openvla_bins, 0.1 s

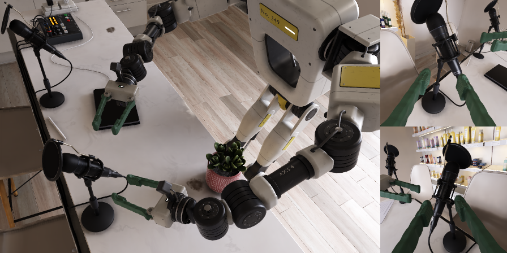R -246 0 917, -22 79 -57, -97 -21 8, 42. L -169 166 822, -87 -17 46, 46 -62 63, 50. Camera 979, 7 -69 -72

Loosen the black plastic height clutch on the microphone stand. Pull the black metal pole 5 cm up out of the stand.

128 128 128 128 128 128 87 128 129 128 128 128 128 102
